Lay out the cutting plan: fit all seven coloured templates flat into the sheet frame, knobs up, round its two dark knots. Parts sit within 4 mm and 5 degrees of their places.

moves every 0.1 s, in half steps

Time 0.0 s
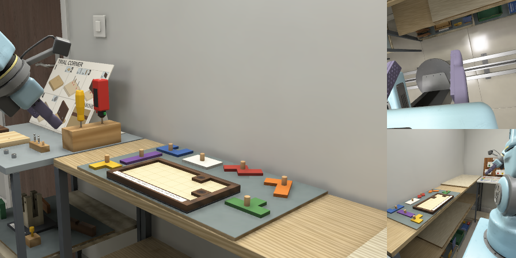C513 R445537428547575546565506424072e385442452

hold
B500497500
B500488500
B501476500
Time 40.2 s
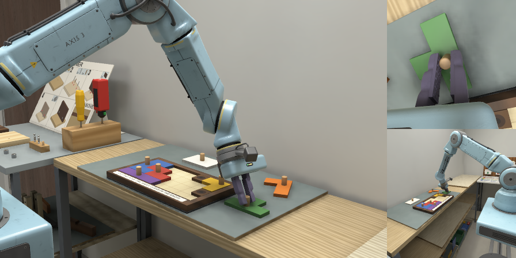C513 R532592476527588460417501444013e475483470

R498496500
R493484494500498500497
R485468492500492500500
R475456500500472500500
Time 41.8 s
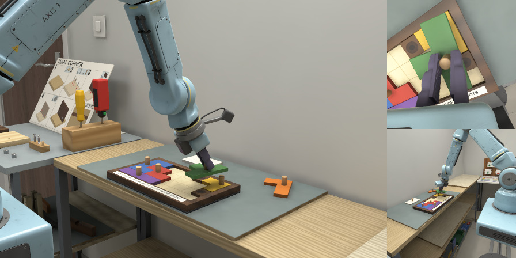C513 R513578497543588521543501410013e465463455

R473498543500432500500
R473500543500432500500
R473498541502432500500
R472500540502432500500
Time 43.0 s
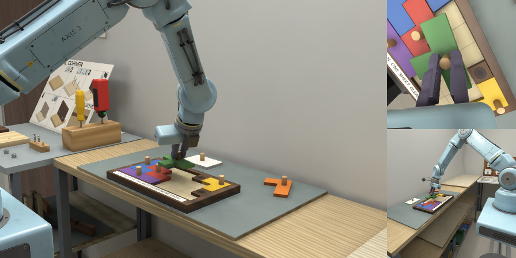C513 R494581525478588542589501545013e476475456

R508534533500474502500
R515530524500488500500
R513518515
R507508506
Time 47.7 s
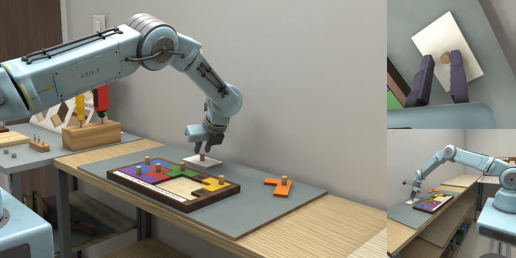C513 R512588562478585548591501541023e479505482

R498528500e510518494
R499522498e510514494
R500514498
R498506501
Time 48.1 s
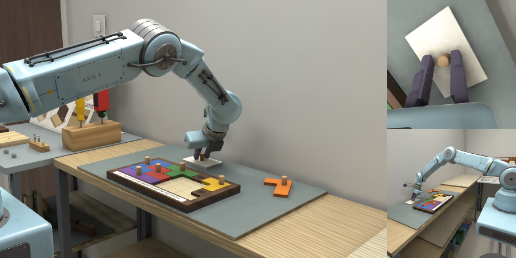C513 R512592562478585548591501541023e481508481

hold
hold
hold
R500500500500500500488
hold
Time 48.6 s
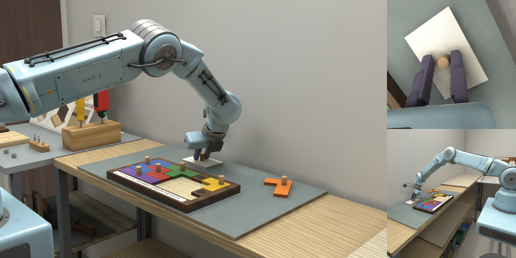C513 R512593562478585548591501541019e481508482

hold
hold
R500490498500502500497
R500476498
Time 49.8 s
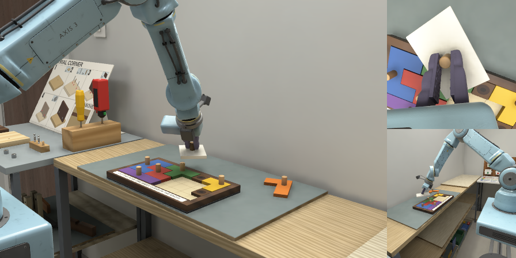C513 R504578538514584552596501473013e470473466

R474498413498568500500
R474500411498568500500e475464477
R474504415500566500500e477472484
R474508415500564500500
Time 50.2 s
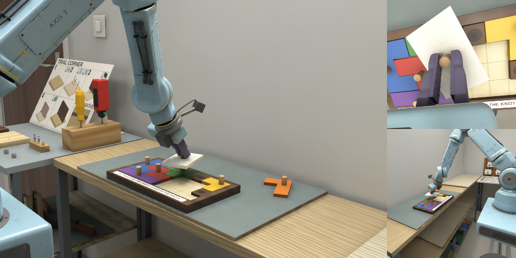C513 R498578517540585535566501425013e465465460

R477514426498558500500
R483528444498544500500
R490536467500528500500
R495534486500514500500
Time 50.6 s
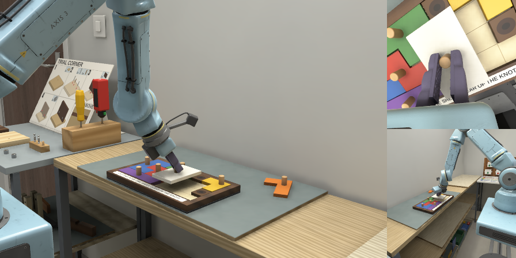C513 R494584506549585522541500409013e465466461

R497524497
R500512502
hold
R500500500
hold
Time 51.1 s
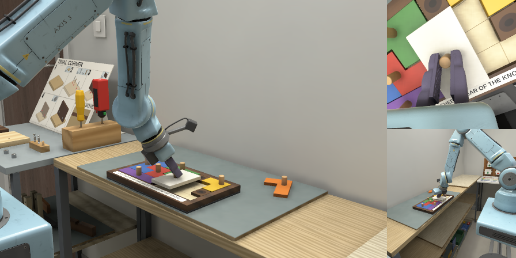C513 R494586506549585521540500408013e467468463

hold
R500502500
R502504500
R502508500
R500510500
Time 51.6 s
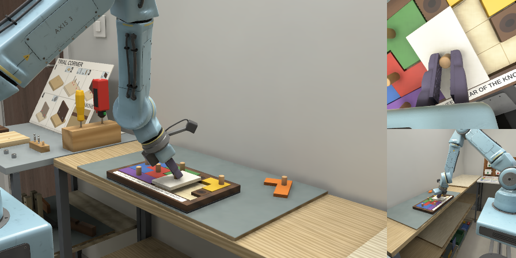C513 R494587506549585521540500408013e468469463

R498510500
R498508500
R498506501
hold
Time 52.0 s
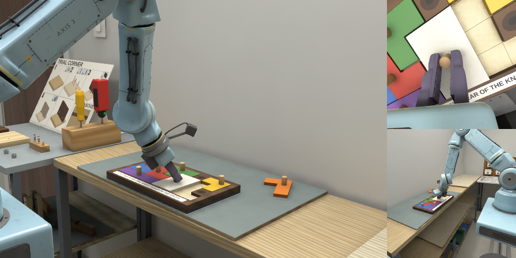C513 R494589506549585521540500408013e469471463

hold
R500500500
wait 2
R500500500500500500510
hold
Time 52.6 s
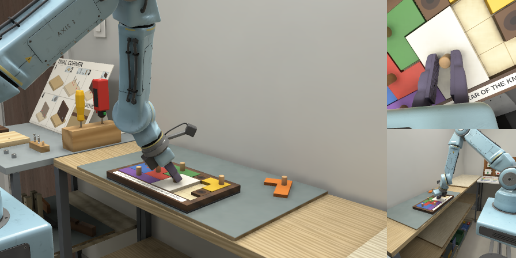C513 R494589506549585521540500408021e469471463

hold
hold
R500494500
R500480498
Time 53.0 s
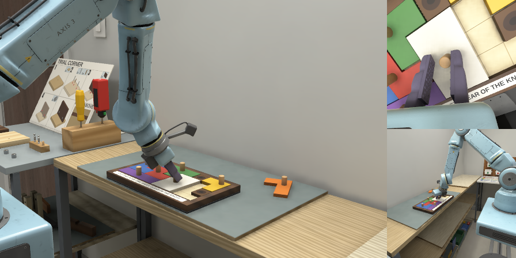C513 R494589506549585521540500408023e469471463

R509464496500504500500
R530446497500512498500
R557444502500520498500
R588462503500532498500
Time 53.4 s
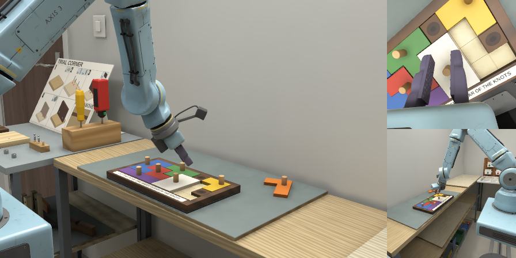C513 R503578506552584516530500404023e461463462

R610482504500542498500e504518526
R618496506500544498500e524536527
R616502504501544496500e537548524
R616506504499544496500e549560520
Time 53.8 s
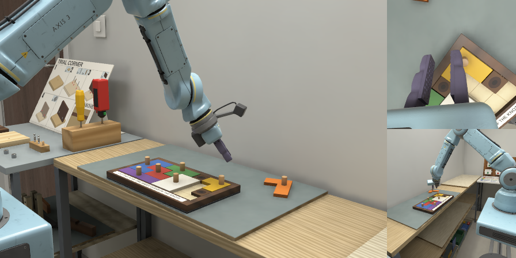C513 R529577507556583498497500400023e465470468

R616510504499544498500
R613514503499542498500
R604520503499540496500
R590524502499534496500
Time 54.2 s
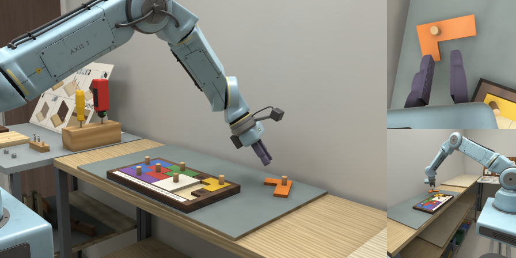C513 R552580508555582481466500406023e477487472

R572526501499528498500
R544526498500518498500
R521522499500508498500
hold
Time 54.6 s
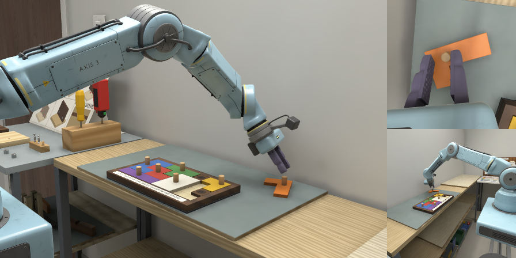C513 R561585508553581475456500410023e482500475

R502504500
hold
hold
R500512500
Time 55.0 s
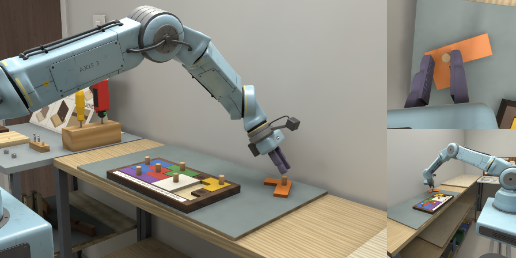C513 R561585508553581475456500410023e482500475

R502522500
R502530500
R501530502
R501524502
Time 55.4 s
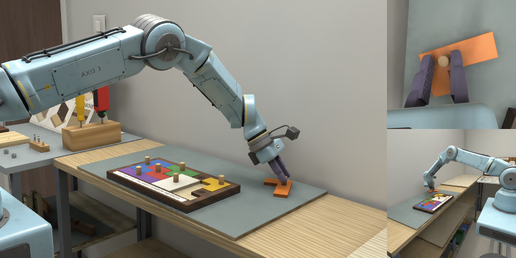C513 R561591508553581474456500410023e483504476

R501514502
hold
hold
hold
R500500500500500502488
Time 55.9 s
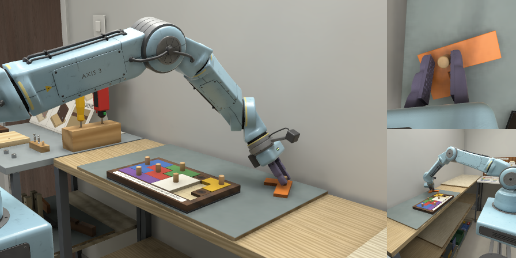C513 R561592509553581474456500410023e483506477

hold
hold
hold
R498492500500498500500
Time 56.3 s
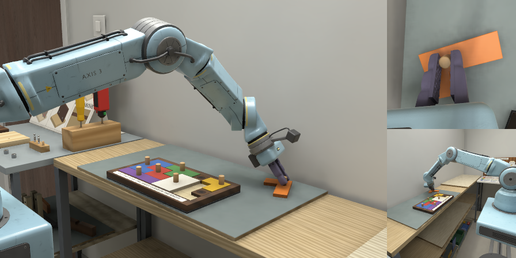C513 R561592509552581474456500410013e483506476

R494478499500494500500
R486464497500480498497
R474456496500460498500
R462456495500446500500e483414453
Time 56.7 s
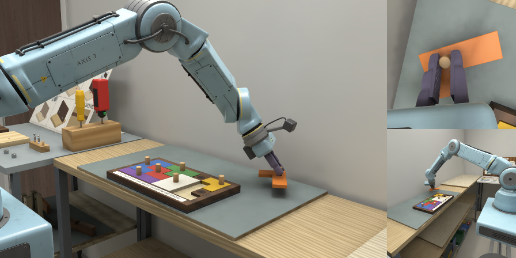C513 R558586508556581483471500404013e481495473

R454464495500436500500e482418446
R452474494500434500500e482430448
R450480496500432500500e484440449
R450484494500434500500e491452446
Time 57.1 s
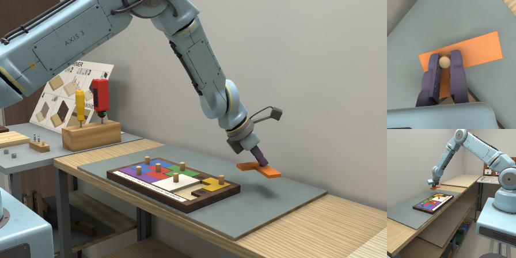C513 R546579507557581515527500404013e477479461

R452488492500438502500e501466436
R452490494500436502500e511478422
R450490492502436500500e517488416
R447492491502434500500
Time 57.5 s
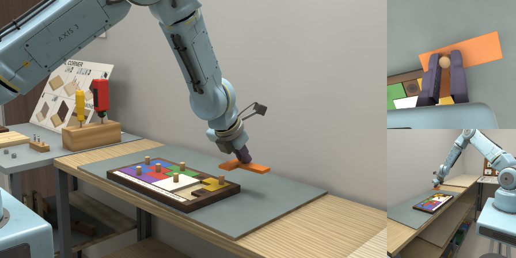C513 R534577505542581540569500427013e478474446

R447494491500432500500
R449496491500432500500
R447498491502432500500
R445498489502432500500
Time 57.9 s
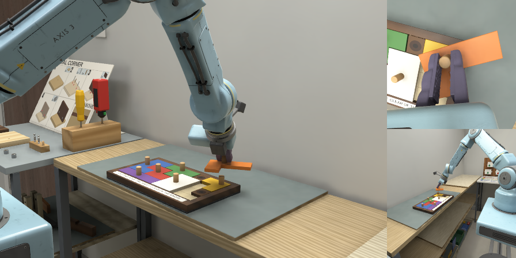C513 R522576503517581556596500470013e480473433

R445500489500430500500
R445504489500430500500
R446506487500432500500
R446510485500432500500
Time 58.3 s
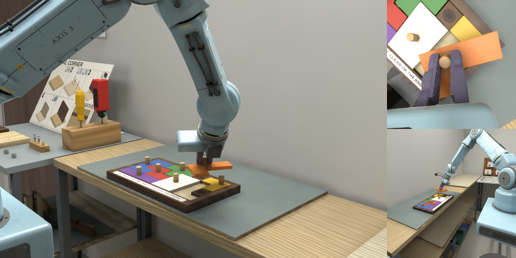C513 R509576500487581557597500522013e481473430

R448516485500434500500
R456526487500444500500
R467536490500458500500
R479540495500470500500
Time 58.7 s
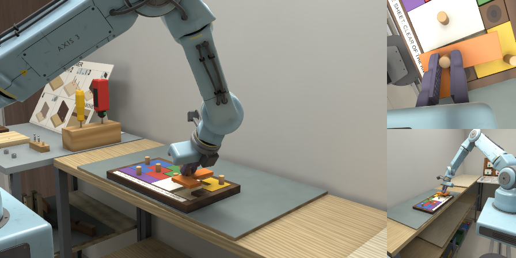C513 R500582497466581548582500557013e484478430

R492536498
R498524500500496500500
R500510500
hold
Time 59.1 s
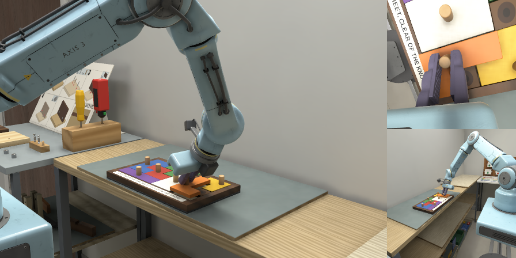C513 R499587497464581546580500561013e487482431

hold
hold
R501502502
hold
R500506500
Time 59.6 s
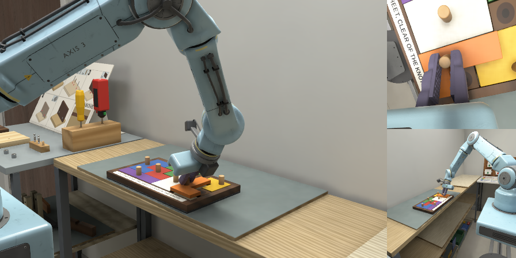C513 R499587497464581546580500560013e487482432

R500510500
R500510500
R500508500e506510493
R500506498
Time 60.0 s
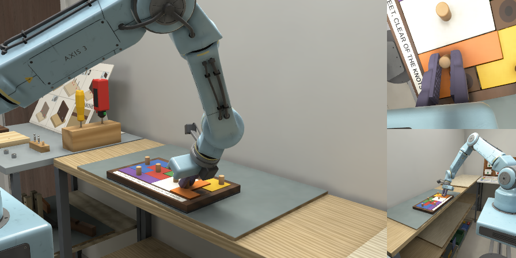C513 R499589497464581546580500560013e488484431

R502504499
hold
R500502500
hold
hold
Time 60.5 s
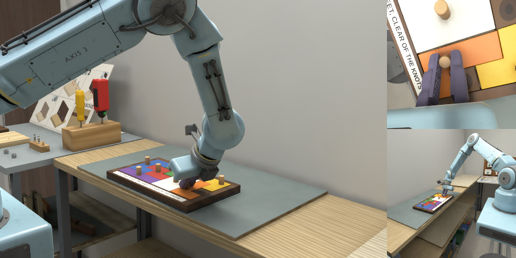C513 R500590497464581546580500560013e489485431

R500500500500500500534
hold
hold
hold
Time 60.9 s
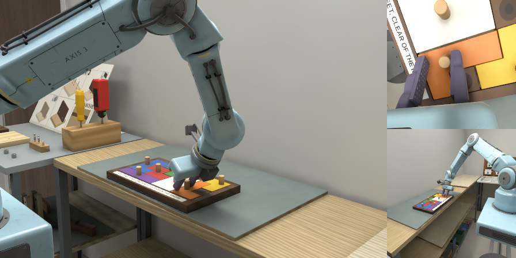C513 R500590497464581546580501560037e488485431

hold
hold
hold
R502488500
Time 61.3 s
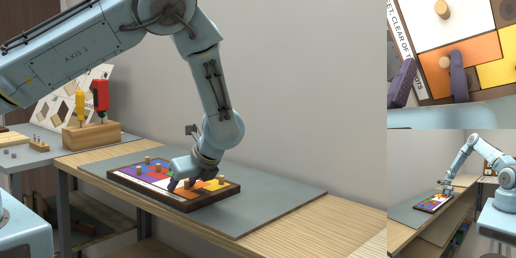C513 R500590497464581546580500560047e488485431

R501472502
R500446500
R499424498
R495410497
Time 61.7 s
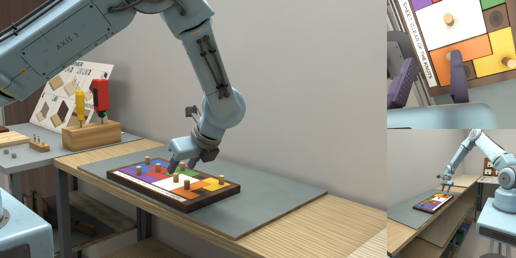C513 R500578497464581546580500560047e483477430

R493406496
R489418493
R488436491
R486462490
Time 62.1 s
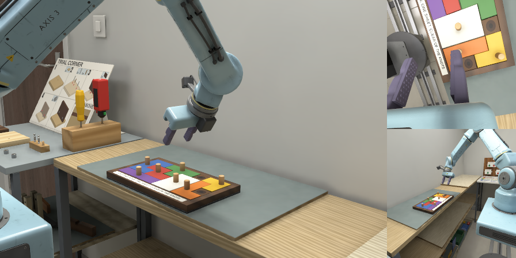C513 R497560496465581546580500560047e473465429

R486480490
hold
hold
R500502500
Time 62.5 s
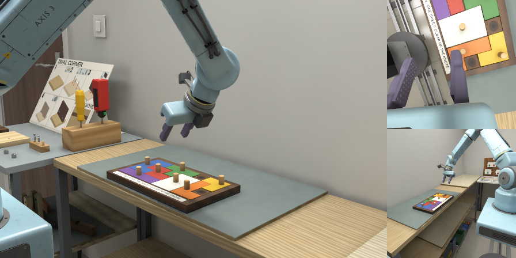C513 R496558495464581546580500560047e471462428

hold
hold
hold
hold
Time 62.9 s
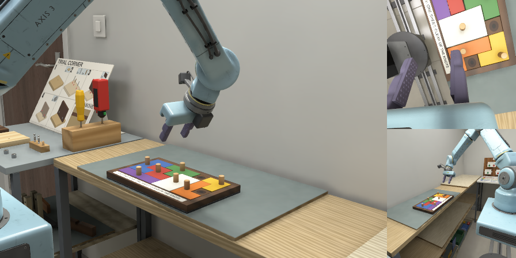C513 R496558494464581546580500560047e471463428

hold
hold
hold
hold
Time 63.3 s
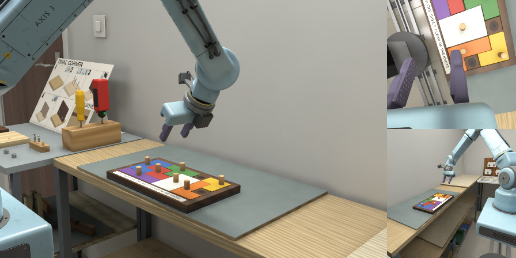C513 R496558494464581546580500560047e471463428

done
